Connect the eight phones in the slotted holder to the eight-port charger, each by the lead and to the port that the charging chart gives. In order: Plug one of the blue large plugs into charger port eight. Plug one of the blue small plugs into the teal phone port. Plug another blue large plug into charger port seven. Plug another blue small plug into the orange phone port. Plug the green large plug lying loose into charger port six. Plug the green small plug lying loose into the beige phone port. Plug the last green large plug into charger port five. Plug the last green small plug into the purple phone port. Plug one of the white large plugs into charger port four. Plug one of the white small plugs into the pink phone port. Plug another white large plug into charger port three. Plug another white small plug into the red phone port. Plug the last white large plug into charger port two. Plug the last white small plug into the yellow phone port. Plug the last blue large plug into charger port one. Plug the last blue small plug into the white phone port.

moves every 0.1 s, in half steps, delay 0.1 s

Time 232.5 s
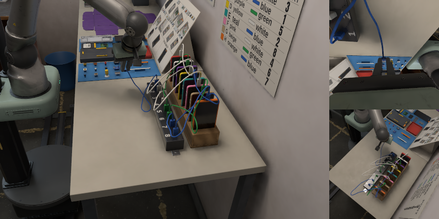C536 R473630495477589540410496457011e407540493

hold
hold
hold
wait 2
R500484494494502500500
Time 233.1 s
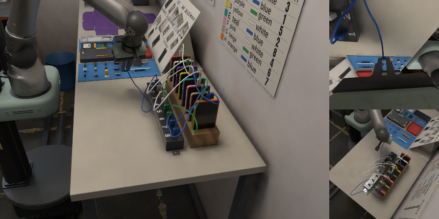C536 R473630495477588540410496457011e407540493

R502462484487504499500
R508434475480504501500
R516416470472504500500
R528404472462506494500
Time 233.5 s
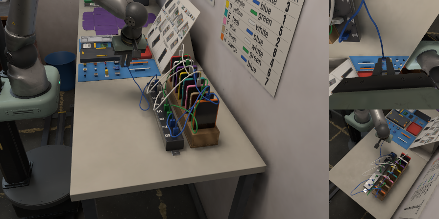C536 R473622491477592533409492460011e404539495

R542400476455506489500
R559408482451504487500
R573422488450504485500
R591444493450504480500
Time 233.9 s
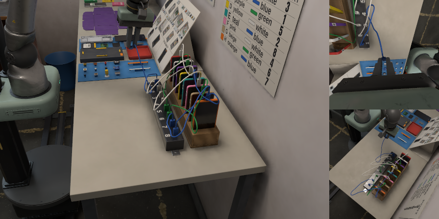C536 R482601486485599502407487467011e402537501

R602462497450502478500
R611482501453502477500
R617494503456502476500
R619506504458502475500
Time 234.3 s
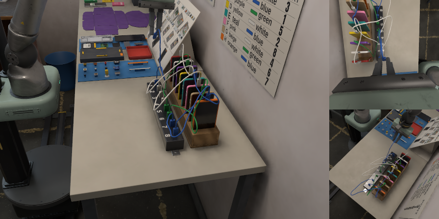C536 R504591485499594467404490474011e414542506

R610520505459502478500
R575552501468500483500
R537580499477500487500
R510572497488500493500
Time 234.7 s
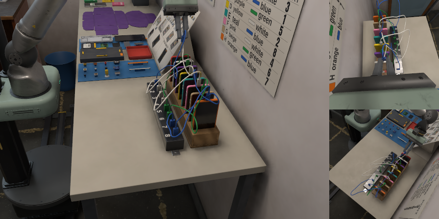C536 R526596486512580441403498478011e428551512

R502552501494498498500
R498526499
R498510499
hold
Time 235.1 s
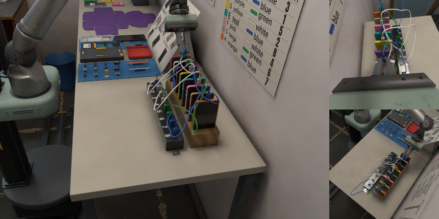C536 R527607485515576436403500477011e429551514

hold
hold
R501506503498502499500
R500514504496504499500
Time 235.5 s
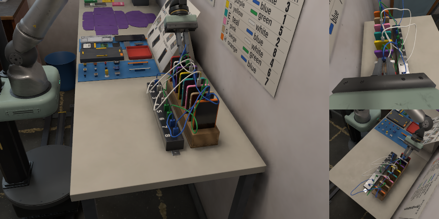C536 R527607485515576436403500477011e429551514

R500514504
R500510500
R500512500
R500514500
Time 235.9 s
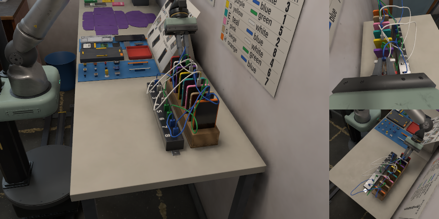C536 R527610486514575435402501479011e430552515

R500518500
R500522500
hold
R500514500
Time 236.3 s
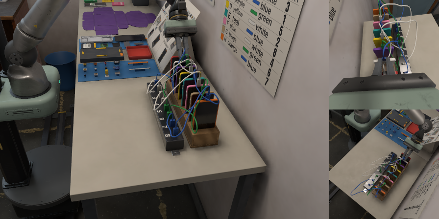C536 R527612486515574434402501479011e430552515

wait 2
R500506500
R499502502503500503514
R500500500501500503508
R500500500
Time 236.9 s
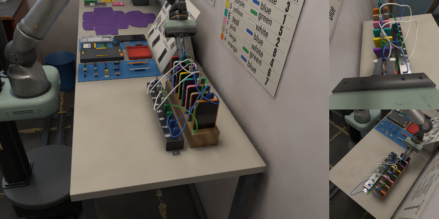C536 R527612486514574435402500479012e430552515

hold
R499498502
R497486512
R495470524
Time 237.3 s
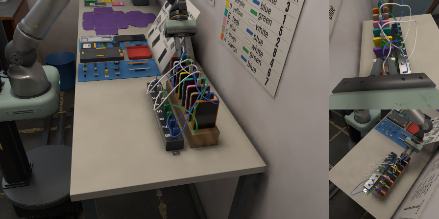C536 R527612486514575435402500479019e430552515

R489444528
R482424525502500501505
R461412511508500501500
R440414494514498503511
